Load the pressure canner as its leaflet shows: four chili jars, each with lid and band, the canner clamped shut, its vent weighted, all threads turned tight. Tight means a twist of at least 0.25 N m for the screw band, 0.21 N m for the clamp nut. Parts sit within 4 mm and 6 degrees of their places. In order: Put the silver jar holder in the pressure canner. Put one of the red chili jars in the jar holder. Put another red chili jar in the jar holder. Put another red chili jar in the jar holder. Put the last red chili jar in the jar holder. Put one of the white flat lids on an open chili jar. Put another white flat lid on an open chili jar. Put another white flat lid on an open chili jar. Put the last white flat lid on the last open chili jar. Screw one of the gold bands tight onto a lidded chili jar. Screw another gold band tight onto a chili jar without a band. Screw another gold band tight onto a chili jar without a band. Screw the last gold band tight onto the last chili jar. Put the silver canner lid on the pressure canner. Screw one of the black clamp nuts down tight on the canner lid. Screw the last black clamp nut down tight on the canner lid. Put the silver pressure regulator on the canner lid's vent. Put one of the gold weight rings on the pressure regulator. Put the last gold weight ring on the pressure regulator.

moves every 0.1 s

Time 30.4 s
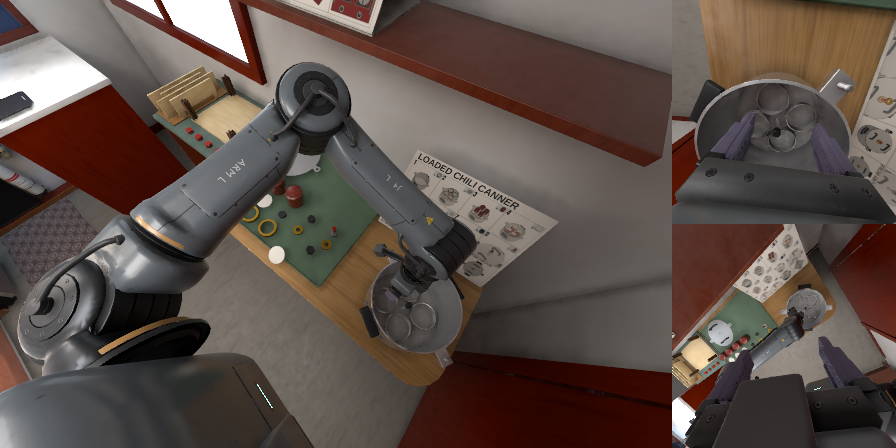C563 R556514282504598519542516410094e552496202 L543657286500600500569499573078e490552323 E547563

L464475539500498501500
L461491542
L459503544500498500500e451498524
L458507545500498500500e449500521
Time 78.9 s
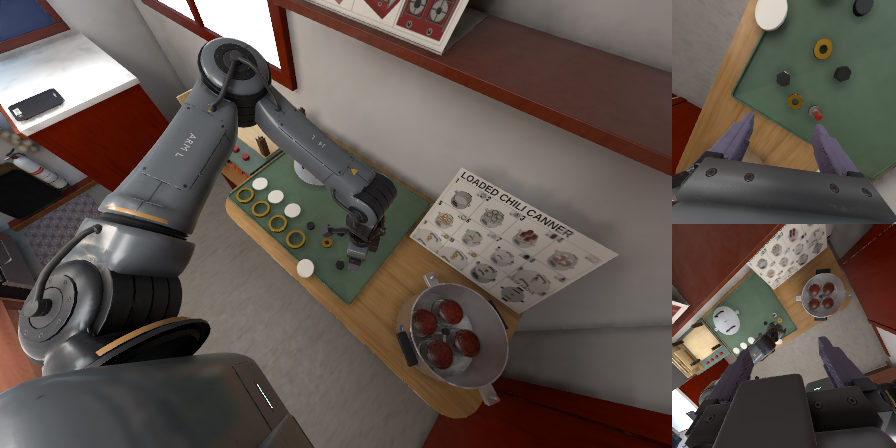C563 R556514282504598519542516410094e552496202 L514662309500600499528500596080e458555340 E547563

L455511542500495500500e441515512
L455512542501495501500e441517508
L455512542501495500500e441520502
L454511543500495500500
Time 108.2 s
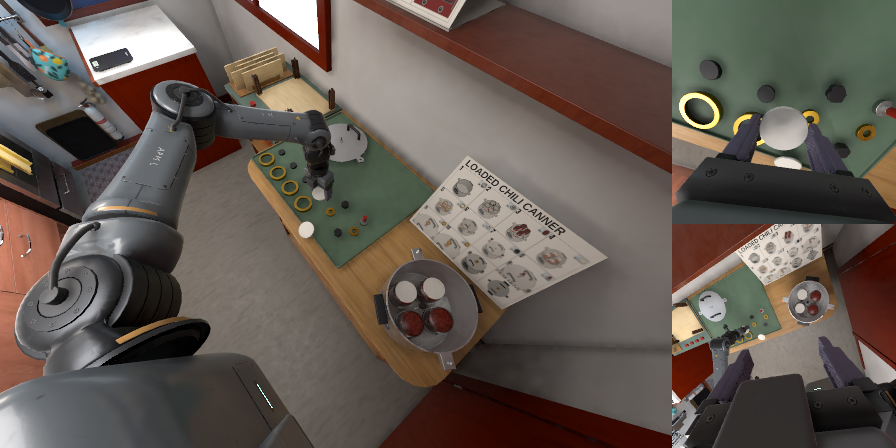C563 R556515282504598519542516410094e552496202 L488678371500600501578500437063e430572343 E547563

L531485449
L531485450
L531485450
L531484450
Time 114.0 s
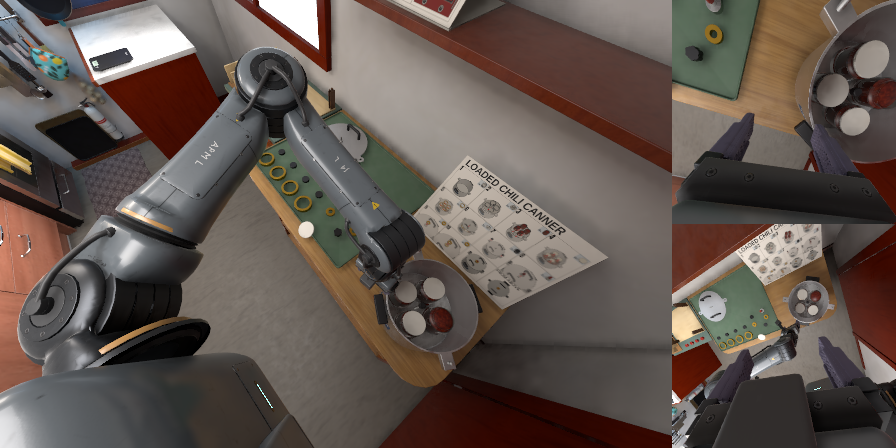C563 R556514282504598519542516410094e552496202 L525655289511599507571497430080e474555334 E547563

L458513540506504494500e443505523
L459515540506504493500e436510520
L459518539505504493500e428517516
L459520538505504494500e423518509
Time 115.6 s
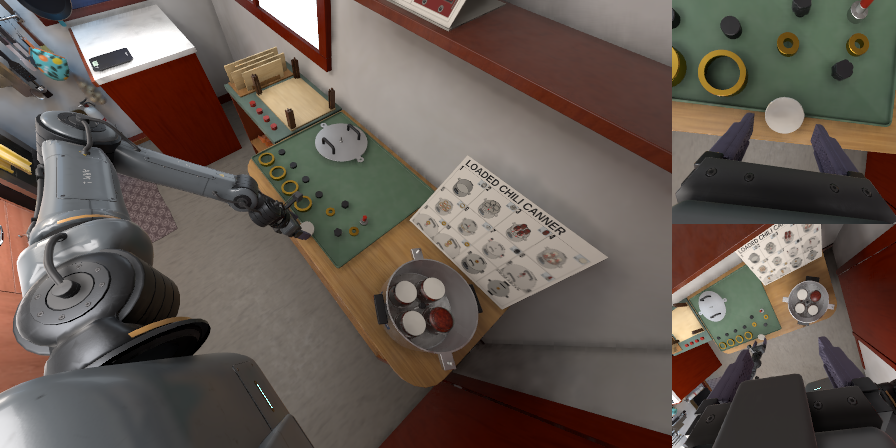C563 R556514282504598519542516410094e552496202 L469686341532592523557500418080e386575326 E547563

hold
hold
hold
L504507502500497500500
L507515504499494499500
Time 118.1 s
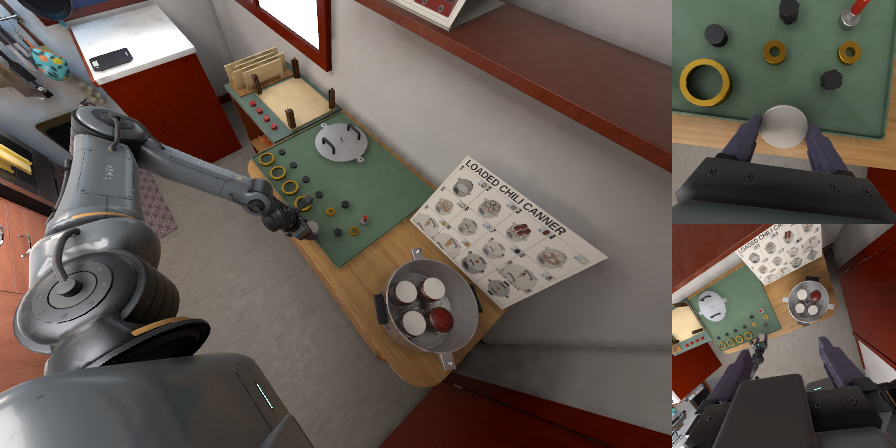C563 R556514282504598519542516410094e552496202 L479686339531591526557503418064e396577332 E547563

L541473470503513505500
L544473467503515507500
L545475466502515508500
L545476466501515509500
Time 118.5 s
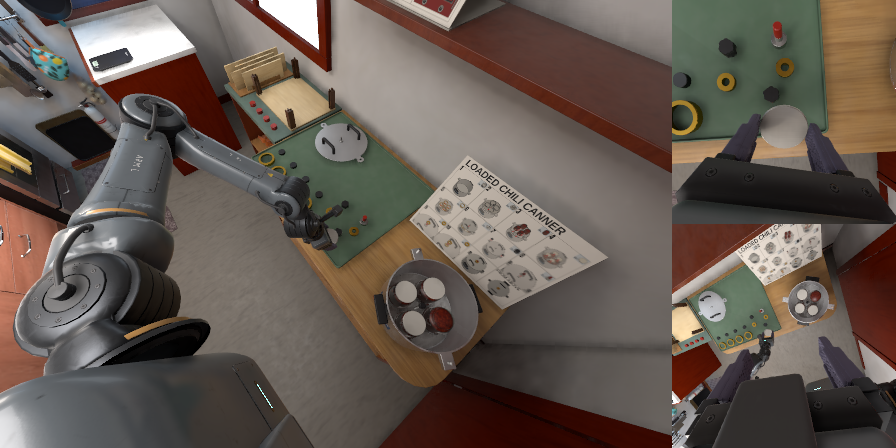C563 R556514282505598519542516410094e552496202 L495676326529593523540510409064e418576341 E547563

L545476466499515510500
L545476465498516510500e579482501
L544477465498516510500
L544478465498516510500e572480487
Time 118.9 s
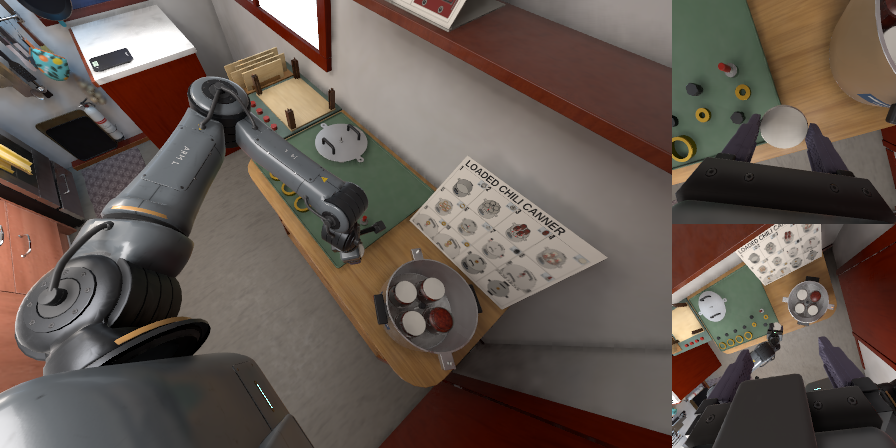C563 R556515282505598519542516410094e552496202 L517664309519597515512513402064e451569342 E547563

L545479464497516510500e567473480
L546482464496517509500e563477474
L546487463496517508500e556485471
L548494463496517507500e555485465
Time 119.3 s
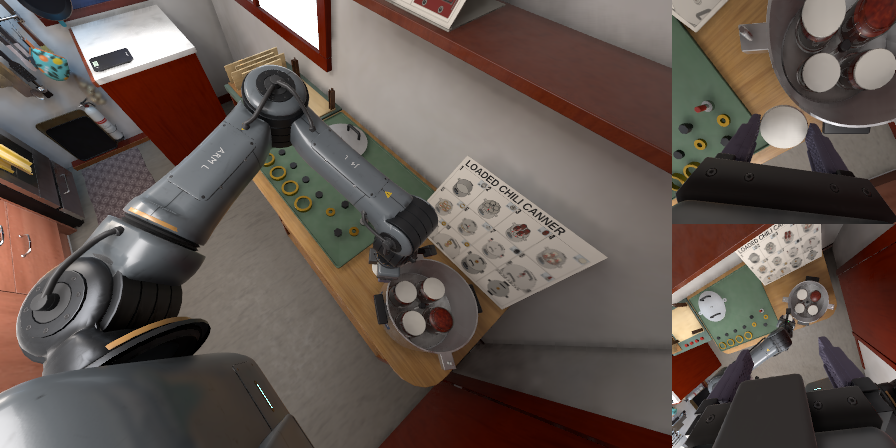C563 R556515282505598519542516410094e552496202 L538656294508599507485508401064e480560332 E547563

L548505463496518506500e553493460
L548511464497518504500
L546516464497517503500
L546518465498516502500
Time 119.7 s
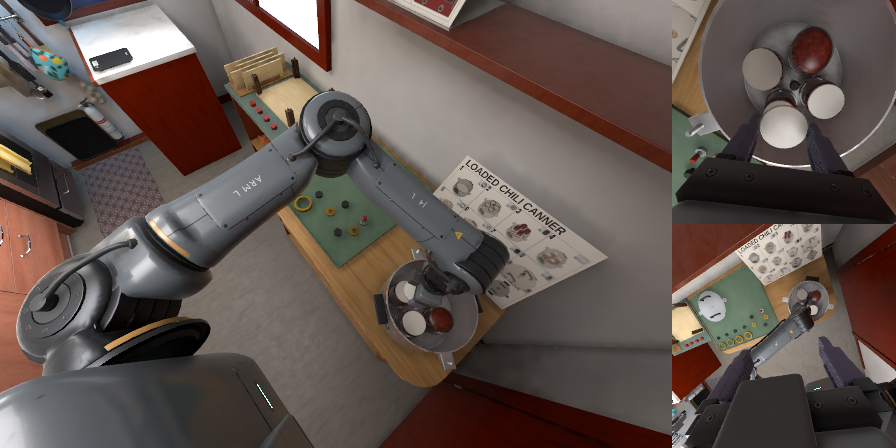C563 R556514282504598519542516410094e552496202 L559660277501600501459501409064e502560313 E547563

L545519467500516501500
L538517472500514499500
L528513480500510499500
L519508489500507499500
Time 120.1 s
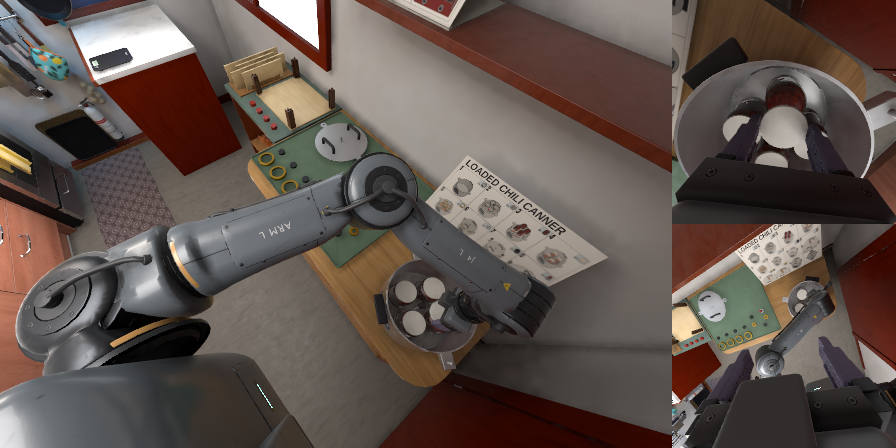C563 R556514282504598519542516410094e552496202 L575667265500600500441500419064e515567293 E547563

L511505493
L504503498500501500500
hold
hold
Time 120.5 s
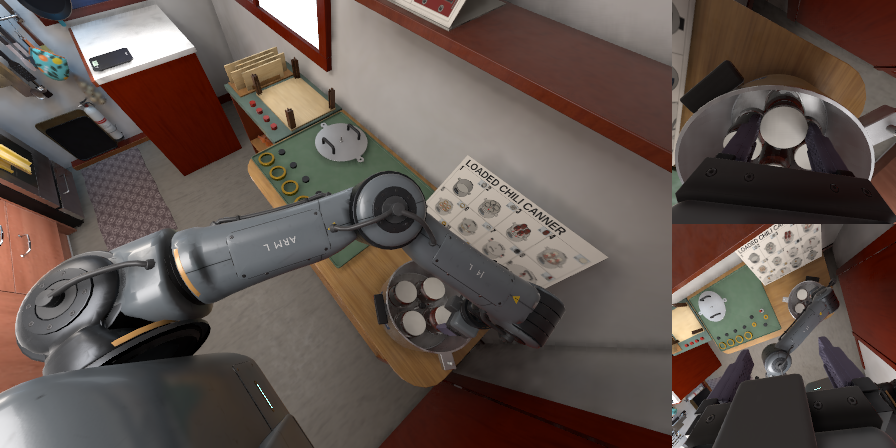C563 R556514282504598519542516410094e552496202 L578669263500600500438500422064e516568289 E547563

L500500500
hold
L500503500
L500509499
L501513499
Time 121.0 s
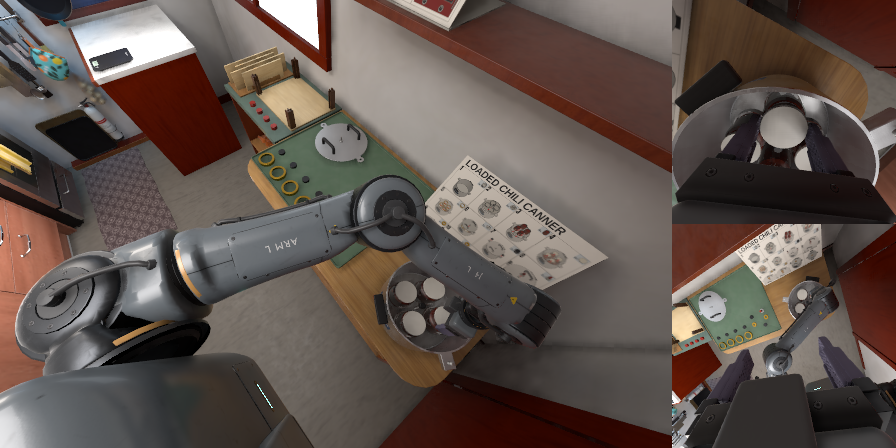C563 R556514282504598519542516410094e552496202 L578671263500600500438500422064e516569289 E547563

L501512499
L500508500
L500505501
L500503501
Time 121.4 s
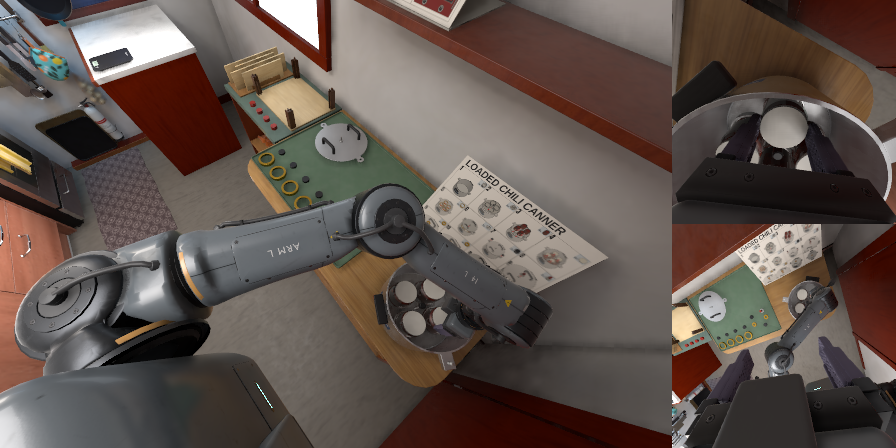C563 R556514282504598519542516410094e552496202 L579675263500600500438500421064e517572288 E547563

hold
hold
L499501500500500500522
hold
hold
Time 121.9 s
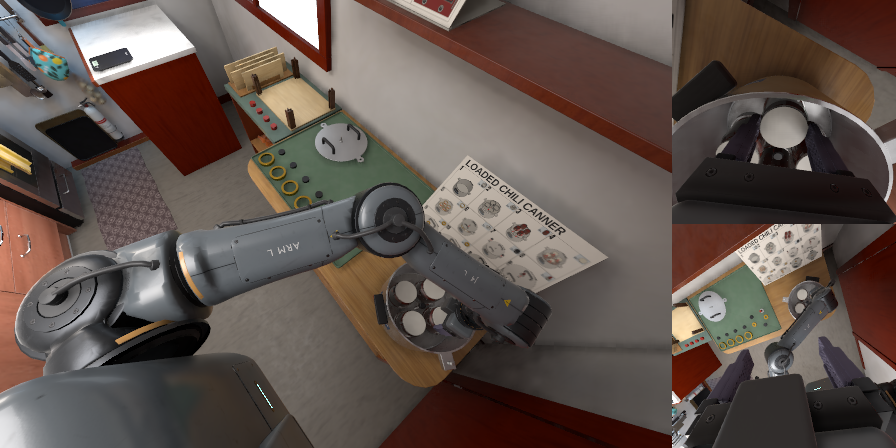C563 R556514282504598519542516410094e552496202 L579675263501600500438500422064e517572288 E547563

hold
hold
hold
L499496501
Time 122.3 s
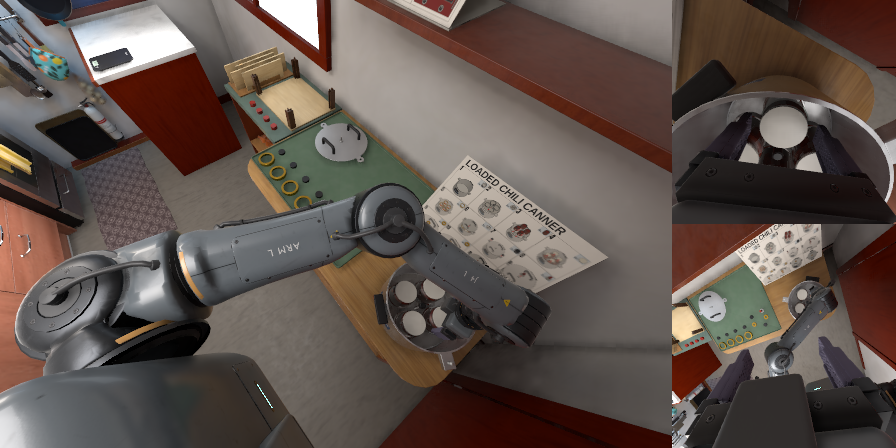C563 R556514282504598519542516410094e552496202 L578675263500600500438500422086e517572288 E547563

L497488503500499500500
L490479510500495500500
L480474520500490500500
L472473529500487500500
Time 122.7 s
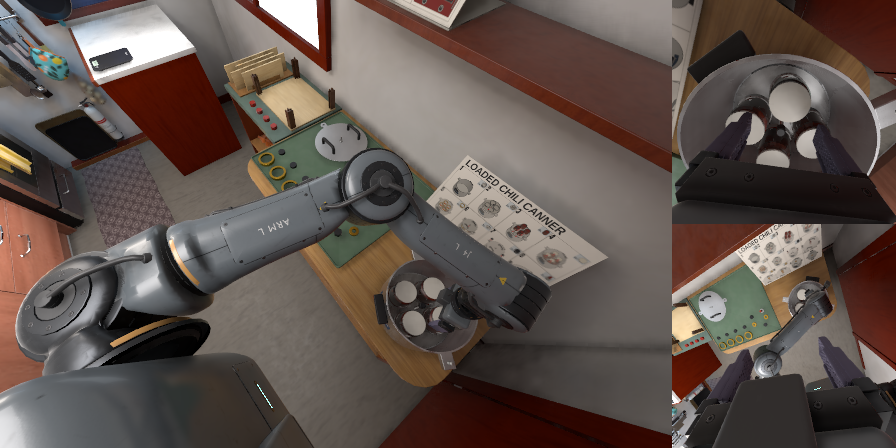C563 R556514282504598519542516410094e552496202 L572665269501600500447500415086e513566297 E547563

L465474535500484501500
L461478538500482501500
L460483540500481500500e462483543
L459489541500480500500e460485539
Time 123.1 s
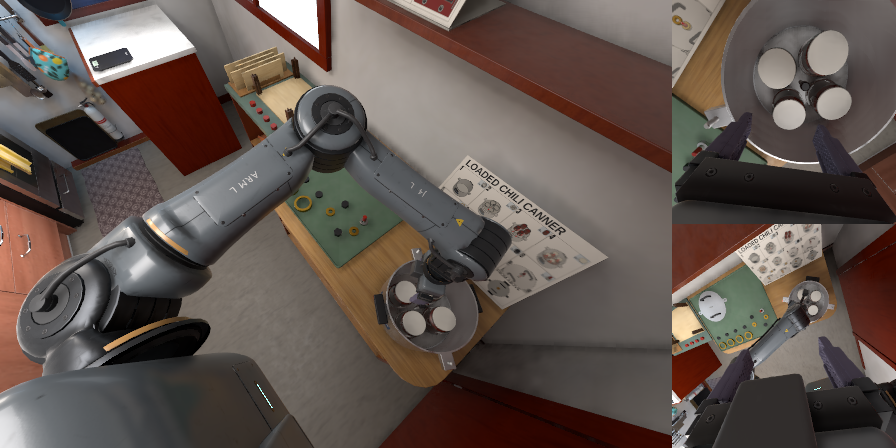C563 R556514282504598519542516410094e552496202 L555656286501600500472501404086e498559317 E547563

L457494542500480501500e458492536
L457500542499480501500e455499534
L458504542499480501500e453502531
L458508542500480501500e454504526
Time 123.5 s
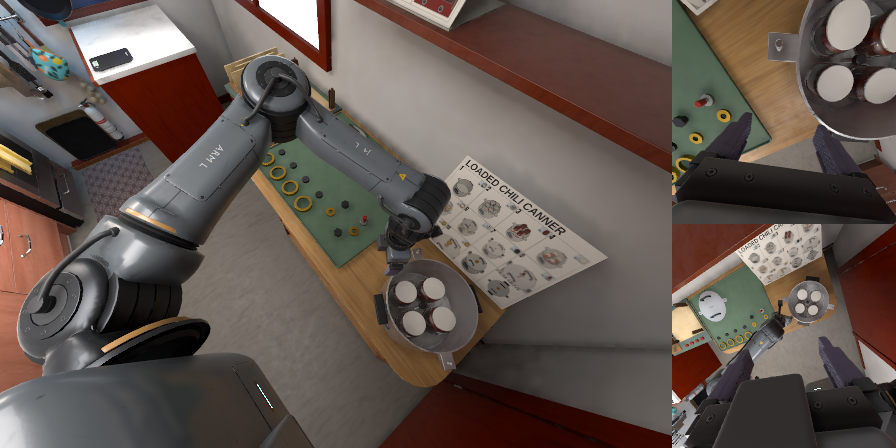C563 R556514282504598519542516410094e552496202 L536657305500600500503500400086e478557332 E547563

L458512541500481501500
L458514540500481500500
L459515540500481500500
L459517540500481500500
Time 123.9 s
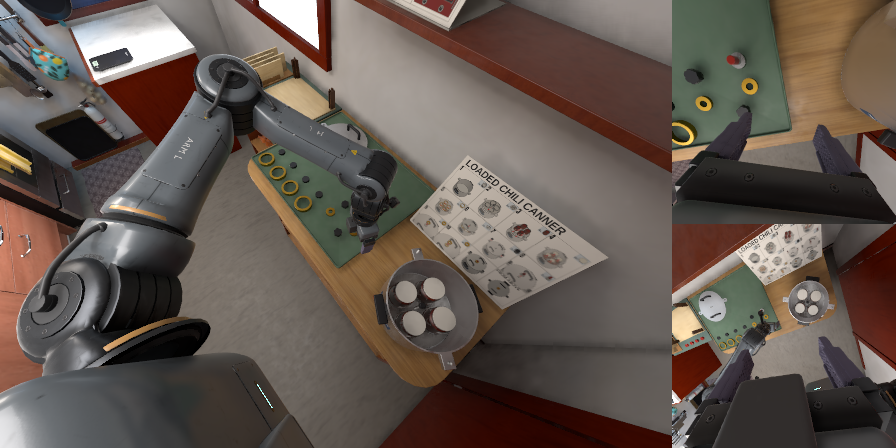C563 R556514282504598519542516410094e552496202 L517663323500600500532499405086e456561341 E547563

L460518541501481500500
L459518540501481501500
L460518540500481500500
L460518540500481500500
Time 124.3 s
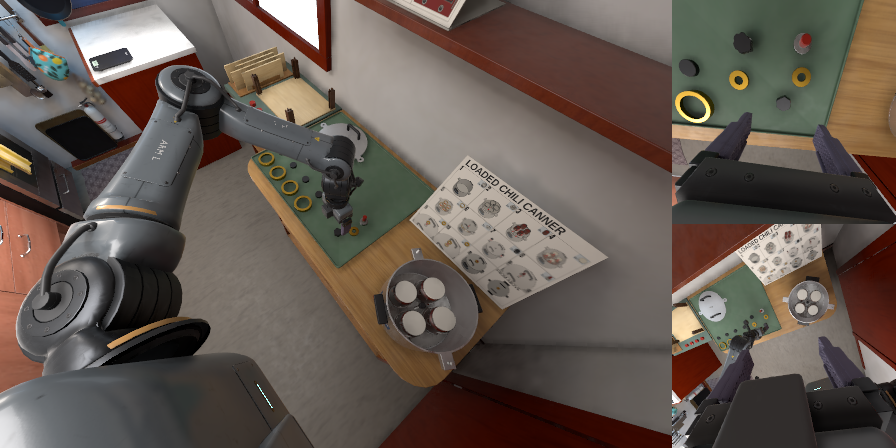C563 R556514282504598519542516410094e552496202 L499671341500600500558500419086e437566343 E547563

L459518540500481500500
L460518540500481500500
L460518540500481500500
L461517539501481500500
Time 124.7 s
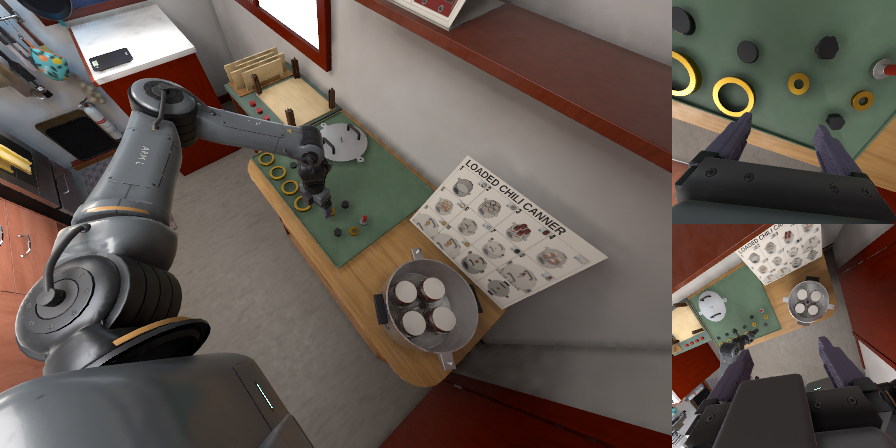C563 R556514282504598519542516410094e552496202 L481679358500600500580500439086e422571342 E547563

L462516537501482500500e481504496
L468514531500485500500
L477510524500489500500
L485507515500493500500
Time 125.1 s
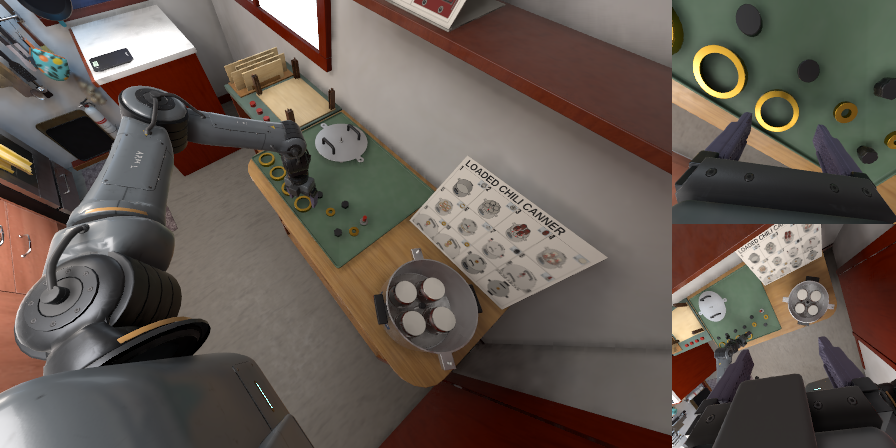C563 R556515282504598519542516410094e552496202 L469685371500600500590500457086e416573341 E547563

L492504509501496500500
L496502504
hold
hold
hold
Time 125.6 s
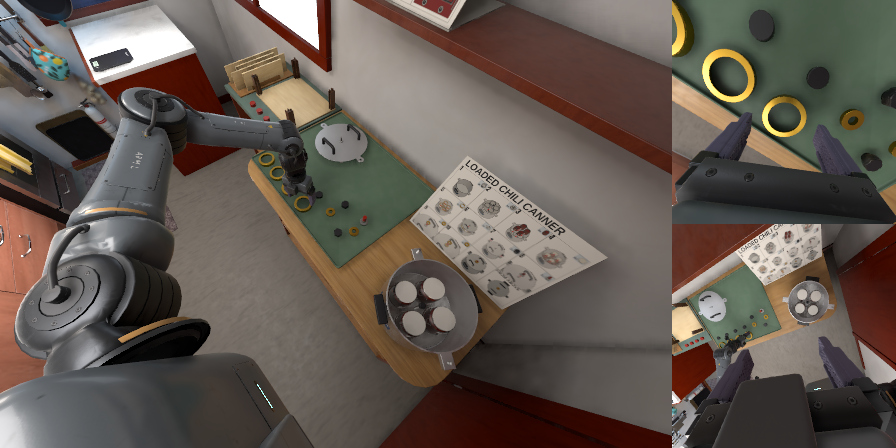C563 R556515282504598519542516410094e552496202 L467686372500600500591500459086e415574340 E547563

L500510500
L500519500
L500521499
L501517500
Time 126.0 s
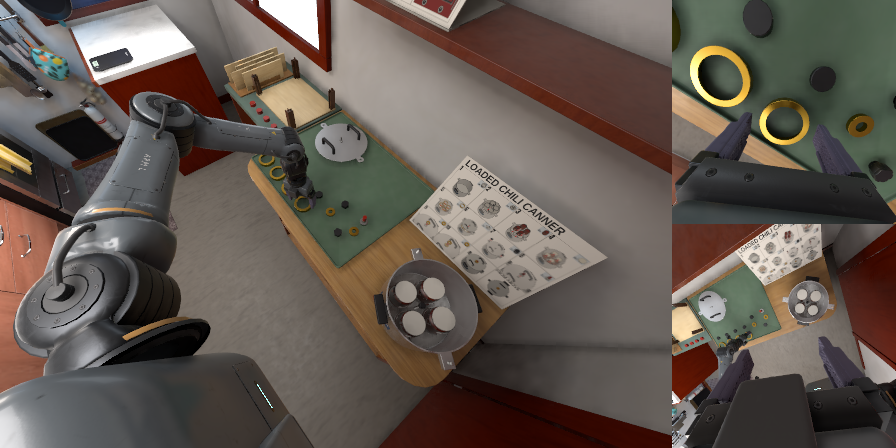C563 R556515282505598519542516410094e552496202 L467691372500600500591500459086e418576341 E547563

L500512500
L500507500
hold
hold
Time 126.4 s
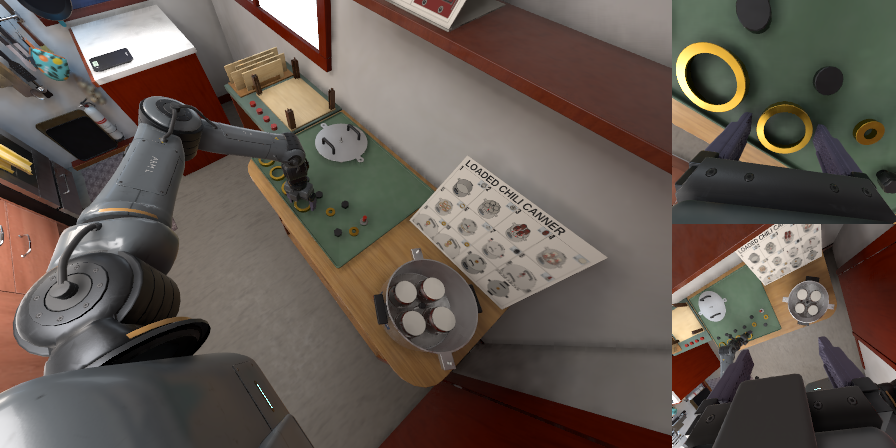C563 R556515282504598519542516410094e552496202 L467696372500600500591500459086e419578341 E547563

hold
L501500500500500500460
L501500500500500500460
L500500500500500500460
L499500500500500500460
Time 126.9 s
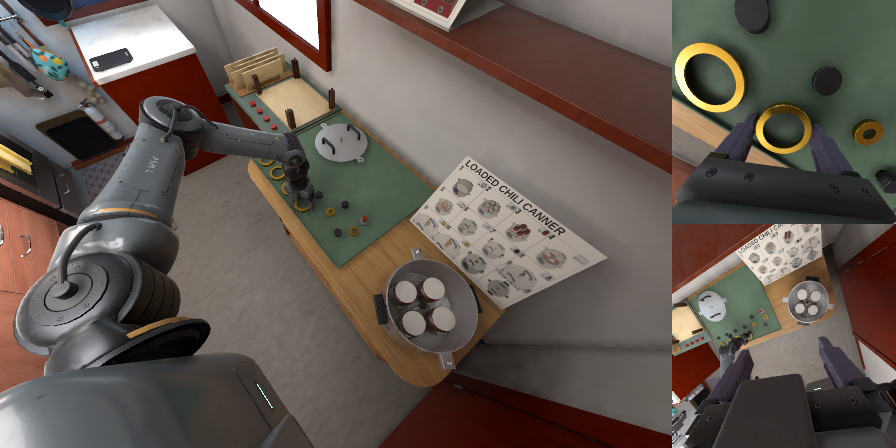C563 R556515282504598519542516410094e552496202 L467696372500600500591500459073e419578341 E547563

L500500500500500500490
L500500500500500500490
L502495499500499500490
L504487496500497500500
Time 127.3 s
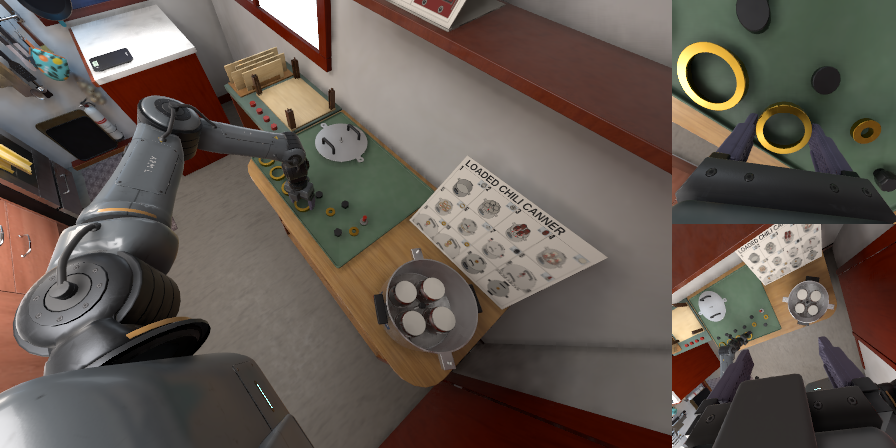C563 R556515282504598519542516410094e552496202 L467695372500600500591500460071e419578341 E547563

L512480488500492500500
L522475478500485500500e500490501
L532473470499479500500e506490502
L537475464499475501500e513495503
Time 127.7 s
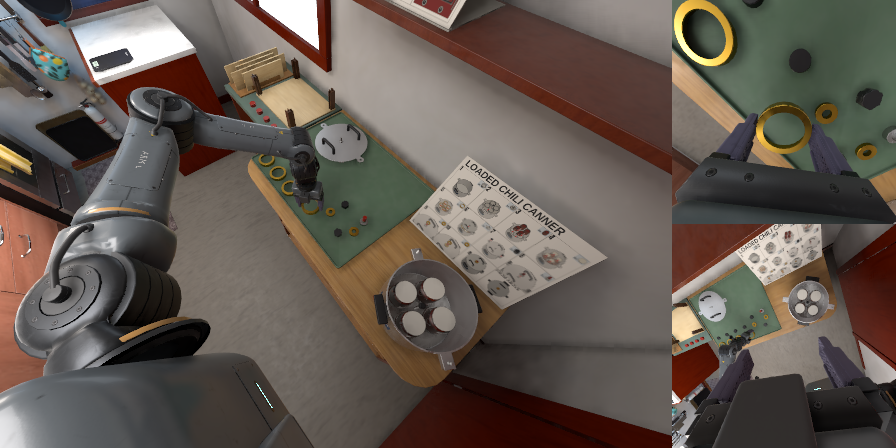C563 R556515282504598519542516410094e552496201 L478683361500600500599500485071e419574341 E547563

L539478460499473501500e520497504
L541479459500472500500e524495504
L541480460500472500500
L542481459500472500500
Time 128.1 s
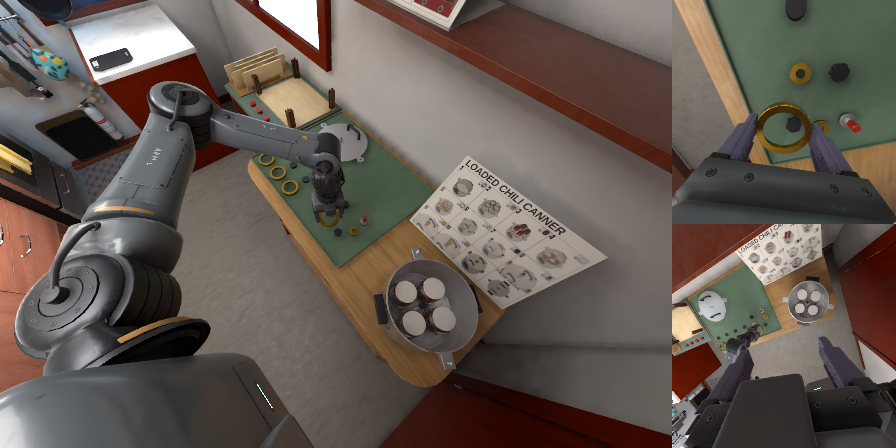C563 R556514282504598519542516410094e552496202 L497673343500600501596500527071e429572343 E547563

L542481459499471500500
L541480459499471500500e542496500
L541480459499472500500e545487498
L541480459500472500500e550480492
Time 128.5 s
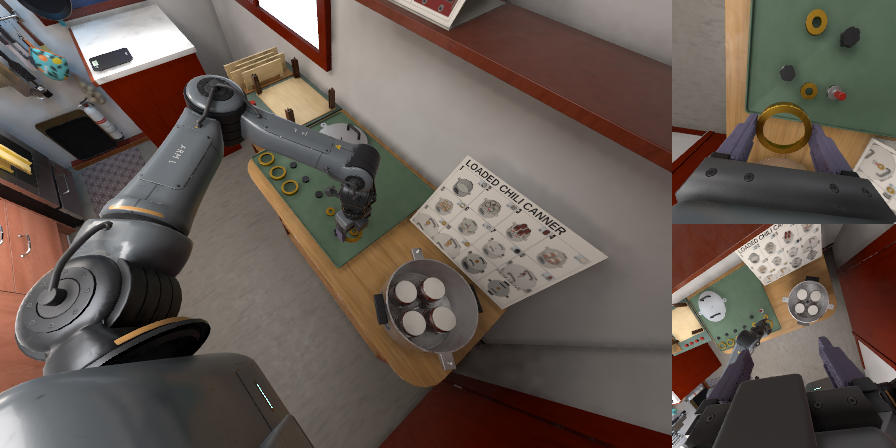C563 R556514282504598519542516410094e552496202 L515664325500600500576500565071e447570343 E547563

L541481459500471501500e551481490
L542482459499471500500e554476483
L541484459499472500500e551476480
L543484459500471500500e550482476
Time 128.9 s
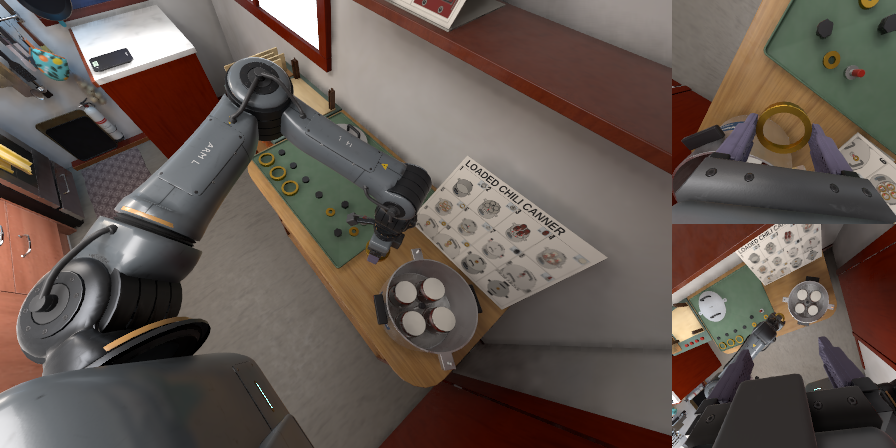C563 R556515282505598519542516410094e552496201 L534657307500600500541500591071e470560336 E547563

L543489458500471500500e548489473
L543493458500471499500e546496470
L543497457500471499500e545497466
L543499457500471500500e544501462
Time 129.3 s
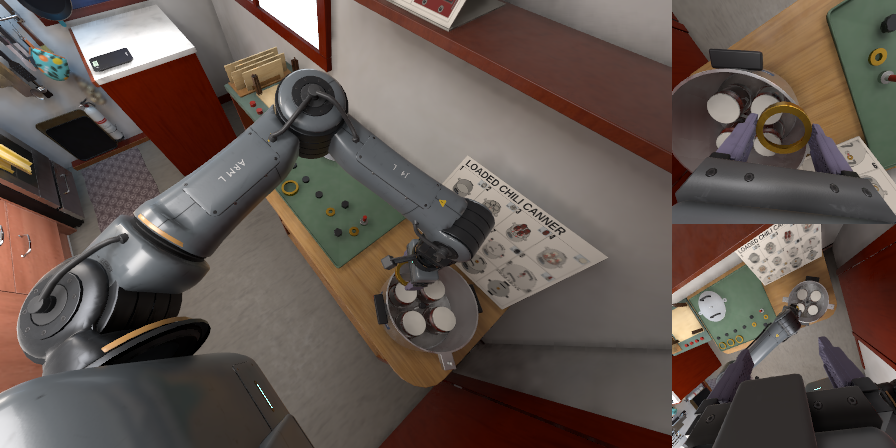C563 R556515282505598519542516410094e552496202 L553654288500600500497500600071e491557323 E547563

L544501457500472500500e541509460
L543503457500472500500e539514456
L542507459500474499500e534517456
L538516462500477499500e530521455
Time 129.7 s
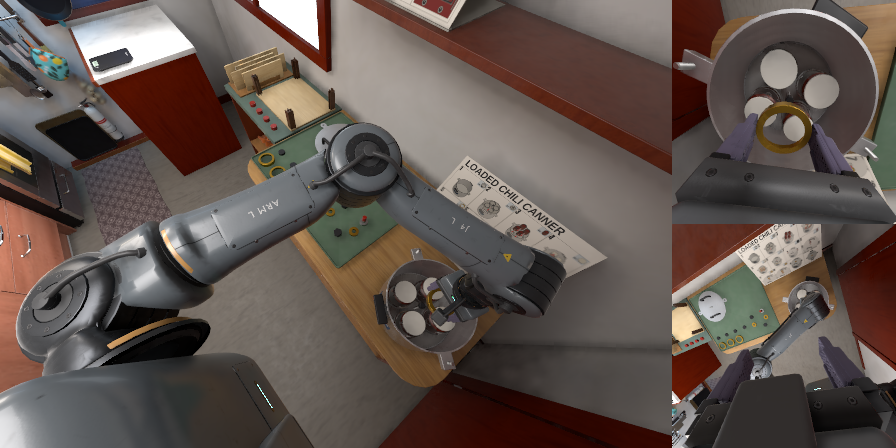C563 R556515282505598519542516410094e552496202 L572657270500600500457500590071e509562303 E547563

Re501501500 L528522471500481499500
L517524484500488499500
L507521495500493500500
L502513499500495500500
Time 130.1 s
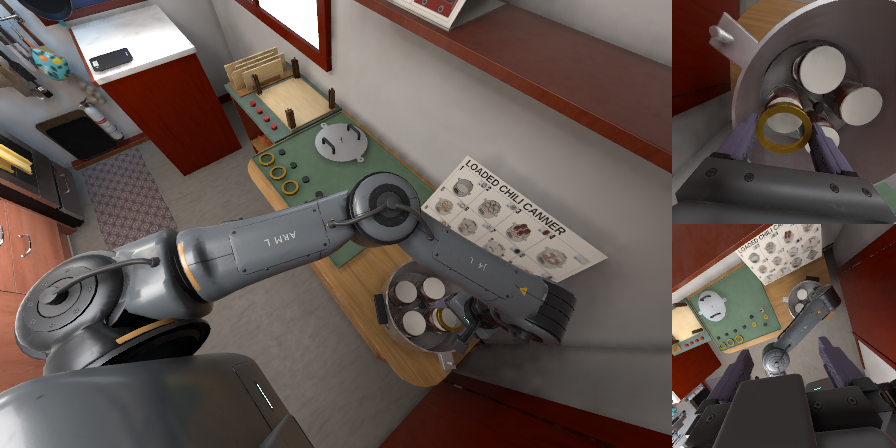C563 R556515282504598519542516410094e552496202 L579666263500600500442500581071e516571291 E547563

L500507500500497500500
hold
hold
hold
L500509500
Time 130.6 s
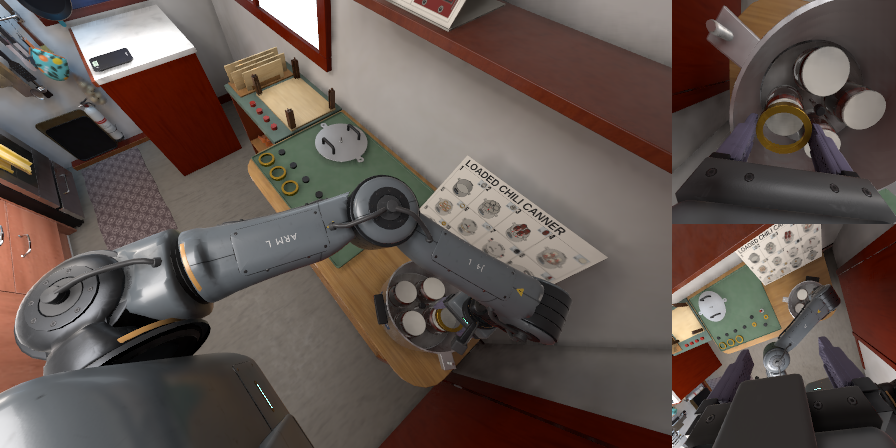C563 R556515282504598519542516410094e552496202 L579667263500600500441500580071e516572291 E547563

L499517500
L499517499
L500512500
L500509500
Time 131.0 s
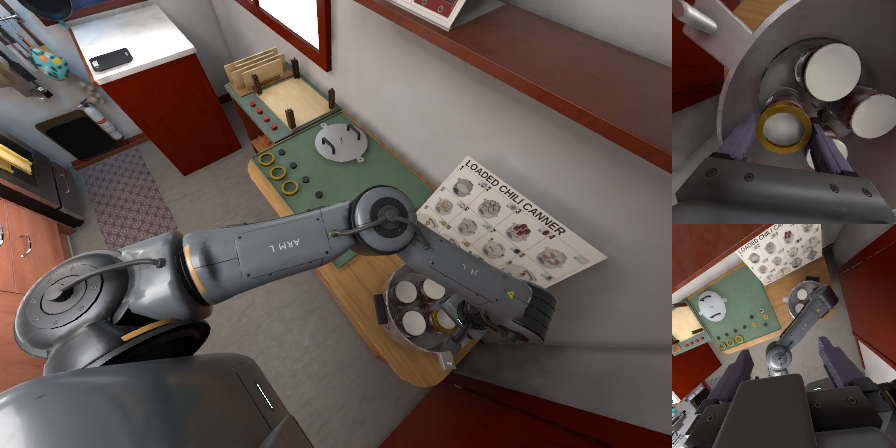C563 R556515282504598519542516410094e552496202 L579673263500600500441500580071e516577289 E547563

L500507500
hold
hold
hold
